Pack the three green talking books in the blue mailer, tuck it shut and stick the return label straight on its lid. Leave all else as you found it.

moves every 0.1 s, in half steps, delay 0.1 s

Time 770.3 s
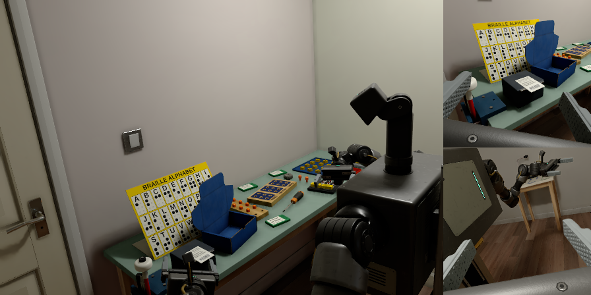C515 R590629554453507412412509547110e684647599 L465635464485507599596526513110e515669368

hold
E490504
E465513
E431526
E401537
E386543
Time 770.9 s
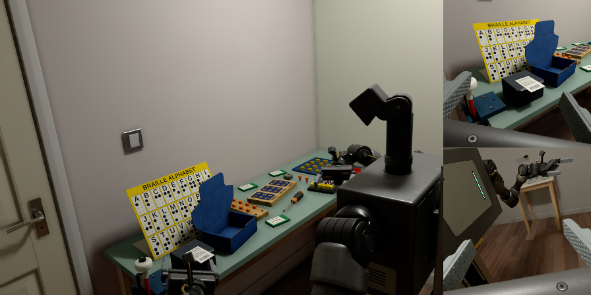C515 R590629554453507412412509547110e684647599 L465635464485507599596526513110e515669368

E392541
E417531
hold
hold
hold
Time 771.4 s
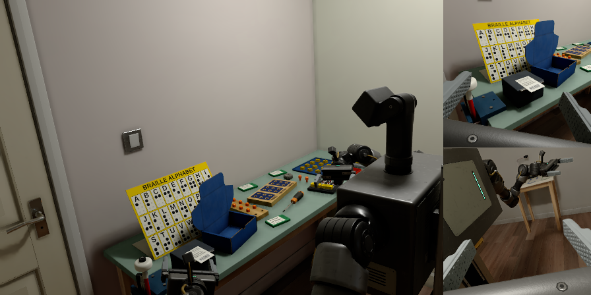C515 R590629554453507412412509547110e684647599 L465634464485507599596526513110e515669368

hold
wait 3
R500498500 L500498500
R500494500e500494500 L500494500e500494500
R500484500e500484500 L500484500e500484500
R500476500e500474500 L500474500e500474500
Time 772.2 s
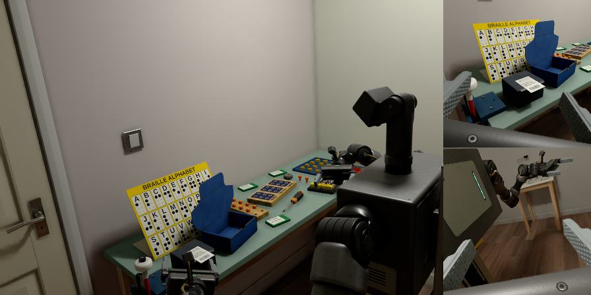C515 R590628554453507412412509547110e684647599 L465634464485507599596526513110e515669368

R500466500e500466500 L500466500e500466500
R500458500e500460500 L500460500e500460500
R500450500e500454500 L500452500e498454499
R501444498e499452502 L500442500e494448499
R501446498e499452502 L501444498e496448500
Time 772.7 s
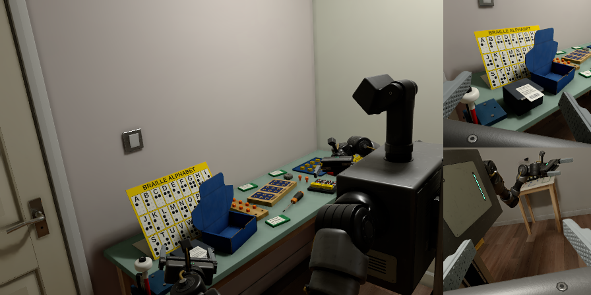C515 R590618554453507412412509547110e684639599 L465624464485507599596526513110e515661368

R500450500e500452500 L500450500e498450499
R500452500e500454500 L500454500e500454500
R500454500e500454500 L500454500e500454500
R500454500e500454500 L500454500e500454500
R500456500e501454498 L502458501e503456499
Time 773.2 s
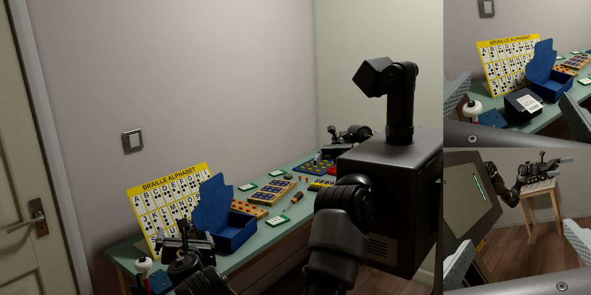C515 R590605554453507412412509547110e684625600 L465611464485507599596526513110e514647368

R500454500e500454500 L500454500e500454500
R500456500e500456500 L500454500e502456501
R500452500e500454500 L500450500e500452500
R500452500e500452500 L500454500e502454501
R500450500e500452500 L500452500e500452500
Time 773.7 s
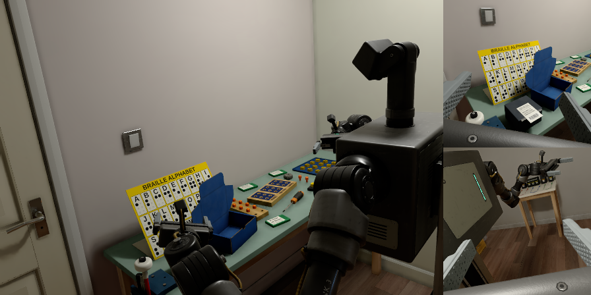C515 R590595554453507412412509547110e684617600 L465601464485507599596526513110e514638368

R502452501e500452500 L500452500e500454500
R500454500e500454500 L500452500e500452500
R500454500e500452500 L500452500e500452500
R500454500e500452500 L501454498e502454501
R500450500e500452500 L501452498e500452500
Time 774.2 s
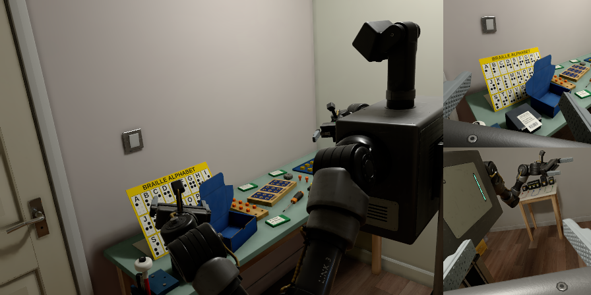C515 R590584554453507412412509547110e684605600 L465590464485507599596526513110e514626368

R500454500e500454500 L500454500e502454501
R500452500e500452500 L500452500e500452500
R500454500e501452498 L500454500e500452500
R500452500e502452501 L500452500e500452500
R501454498e500454500 L502454501e500454500
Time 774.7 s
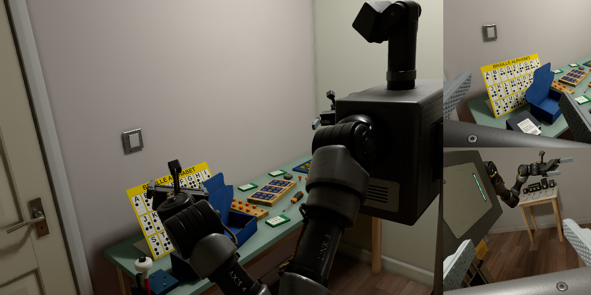C515 R590573554453507412412509547110e684594600 L465578464485507599596526513110e514615368

R500452500e500454500 L500452500e500454500
R500452500e500452500 L500452500e500452500
R500454500e500452500 L500454500e500452500
R500454500e501454498 L500454500e502454501
R500454500e501452498 L500454500e502454501
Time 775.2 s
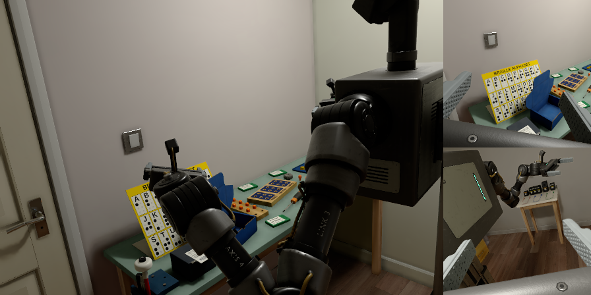C515 R590561554453507412412509547110e684583600 L465567464485507599596526513110e514604368

R500454500e501452498 L500454500e502452501
R500460500e504452497 L500460500e506456501
R502468501e504460497 L500468500e506464501
R502478501e503472499 L500478500e504476500
R500488500e500488500 L500488500
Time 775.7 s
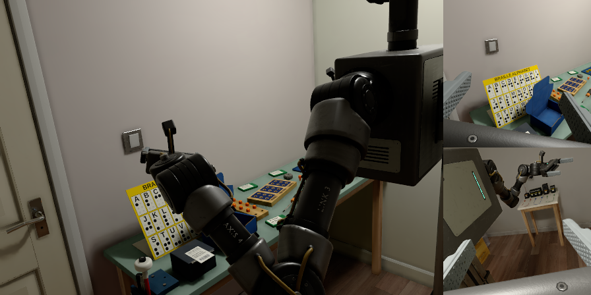C515 R590552554453507412412509547110e684571599 L465558464485507599596526513110e515593369

L500494500
hold
R500498500
hold
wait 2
B503500494
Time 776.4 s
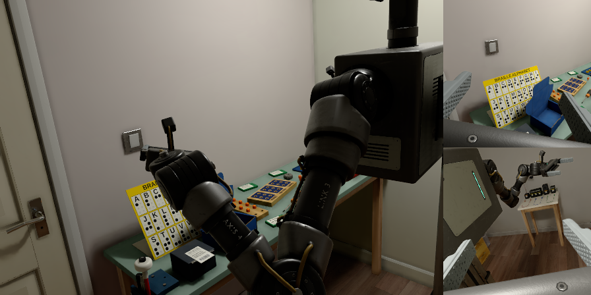C515 R590551554453507412412509547110e684570599 L465557464485507599596526513110e515592368

B508500484
B514500470
L498500508 B520499458
R499502506 B525499447
B529498439
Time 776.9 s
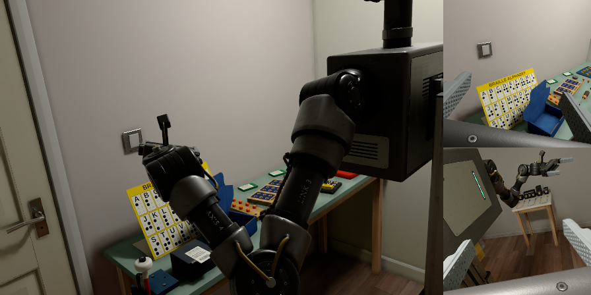C515 R593551559447507416416509554110e691570598 L462557478492507599596526506110e505592380

R503500503 L500500504 B532498432
B536498425
B538497422
L501500504 B538497419
B539497417
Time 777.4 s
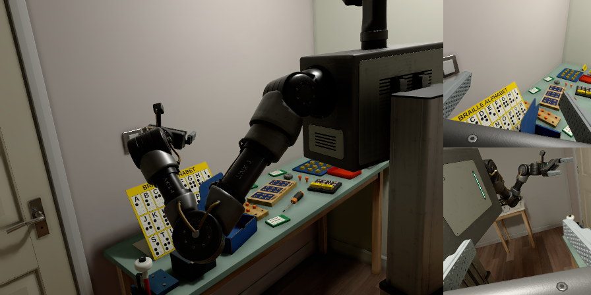C515 R608551575428507431432509573110e712570588 L460557529517507598595526482110e478592423

B539497420
B537497424
B534497429
B530498437
L500498496 B526498447
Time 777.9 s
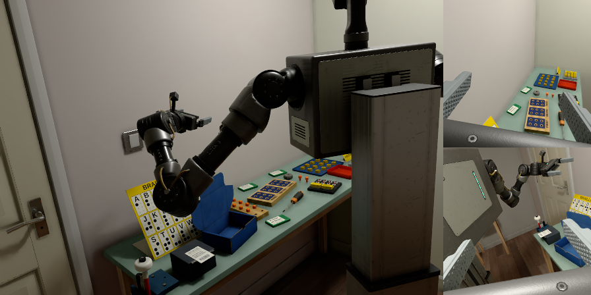C515 R629551589411507455455509589110e732570571 L475557587544507589586526455110e461592480

B522499456
B517499465
L499500496 B511499478
R498498499 L499500494 B505499489
R497498497 L496498493 B502499502
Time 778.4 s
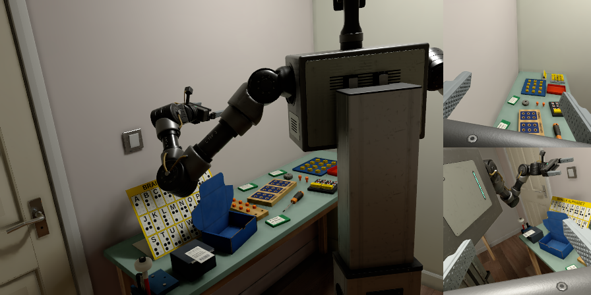C515 R641551594405507468469509595110e740570561 L488557615557507582578526443110e458592511

L496498493 B503499513
B506500524
L499502502 B509500536
R498502507 L497502505 B512500546
R497502505 B515500555
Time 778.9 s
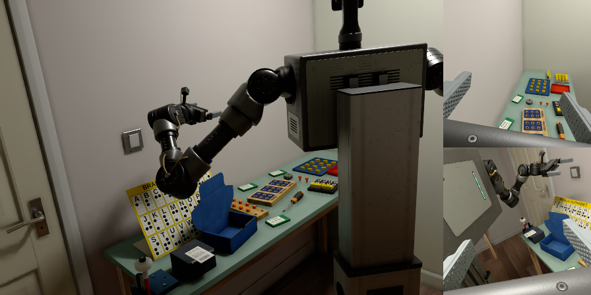C515 R636551598407507463464508593110e737570572 L482557609552507585581526448110e458592504

R496500501 L498500498 B517500564
L497500496 B519501573
B520501579
B521501583
B522501586
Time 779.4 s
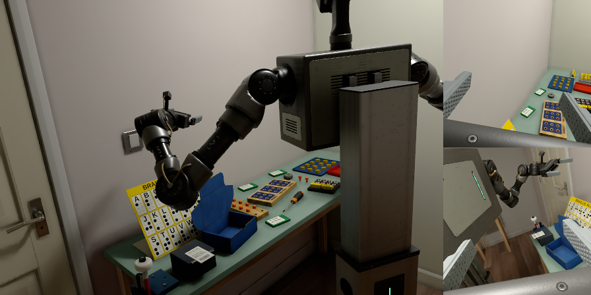C515 R613551614418507443444509582110e717570610 L460557590532507594591526467110e462592482

B523502589
B523502589
B523502588
L499500498 B522502584
B521502579
